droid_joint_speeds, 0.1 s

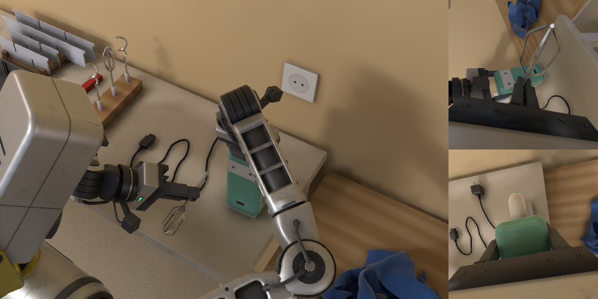R joints 99 34 -73 93 -98 99 50, 520 -137 145, 35 5 -94, 14 -99 0, 76. L joints 76 11 -67 133 -148 92 -42, 366 -98 145, 67 -58 -46, -16 50 -85, 4. Torso joints 294. Camera -115 -517 972, 55 39 -74, 59 -81 1

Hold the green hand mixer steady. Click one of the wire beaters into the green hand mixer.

[0.00, 0.02, 0.00, 0.01, 0.00, 0.00, 0.00, 0.40, 0.08, -0.22, -0.19, -0.15, -0.14, -0.02, -0.09, 1.00, 0.000]
